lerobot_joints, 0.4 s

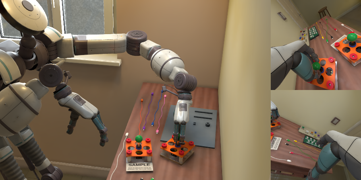R joints 82 65 -29 126 -113 98 -135, 619 -331 318, 0 0 -100, 100 0 0, 119, tips 21 -14 152, 30 130 154, 6 130 155. L joints 116 38 -99 78 116 -51 -41, 844 104 109, 1 -1 -100, -32 95 -1, 28, tips 21 -34 153, 34 -83 154, 8 -82 154. Torso joints 465. Base. Camera 1216 -1279 1059, -35 82 -45, 92 40 1
{"right_j1.pos": 82.4, "right_j2.pos": 65.0, "right_j3.pos": -29.1, "right_j4.pos": 125.8, "right_j5.pos": -112.7, "right_j6.pos": 98.5, "right_j7.pos": -135.2, "right_grip.pos": 100, "right_thumb_x.pos": 21.3, "right_thumb_y.pos": -13.6, "right_thumb_z.pos": 151.9, "right_index_x.pos": 30.0, "right_index_y.pos": 129.6, "right_index_z.pos": 153.6, "right_middle_x.pos": 5.7, "right_middle_y.pos": 130.3, "right_middle_z.pos": 154.5, "left_j1.pos": 115.8, "left_j2.pos": 37.6, "left_j3.pos": -99.0, "left_j4.pos": 77.8, "left_j5.pos": 116.5, "left_j6.pos": -51.1, "left_j7.pos": -41.2, "left_grip.pos": 23, "left_thumb_x.pos": 21.2, "left_thumb_y.pos": -34.3, "left_thumb_z.pos": 153.1, "left_index_x.pos": 34.3, "left_index_y.pos": -82.7, "left_index_z.pos": 154.4, "left_middle_x.pos": 8.3, "left_middle_y.pos": -82.0, "left_middle_z.pos": 154.1, "t1.pos": 464.8, "forward.pos": 0.0, "left.pos": 0.0, "turn_left.pos": 0.0}

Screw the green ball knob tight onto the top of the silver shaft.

{"right_j1.pos": 82.6, "right_j2.pos": 65.0, "right_j3.pos": -29.0, "right_j4.pos": 125.8, "right_j5.pos": -112.6, "right_j6.pos": 98.6, "right_j7.pos": -135.2, "right_grip.pos": 100, "right_thumb_x.pos": 21.2, "right_thumb_y.pos": -13.5, "right_thumb_z.pos": 151.9, "right_index_x.pos": 30.0, "right_index_y.pos": 129.5, "right_index_z.pos": 153.6, "right_middle_x.pos": 5.7, "right_middle_y.pos": 130.2, "right_middle_z.pos": 154.5, "left_j1.pos": 123.7, "left_j2.pos": 39.0, "left_j3.pos": -110.0, "left_j4.pos": 86.6, "left_j5.pos": 101.5, "left_j6.pos": -38.8, "left_j7.pos": -5.8, "left_grip.pos": 29, "left_thumb_x.pos": 22.1, "left_thumb_y.pos": -29.4, "left_thumb_z.pos": 153.0, "left_index_x.pos": 34.3, "left_index_y.pos": -87.6, "left_index_z.pos": 154.4, "left_middle_x.pos": 8.3, "left_middle_y.pos": -86.9, "left_middle_z.pos": 154.0, "t1.pos": 463.3, "forward.pos": 0.0, "left.pos": 0.0, "turn_left.pos": 0.0}
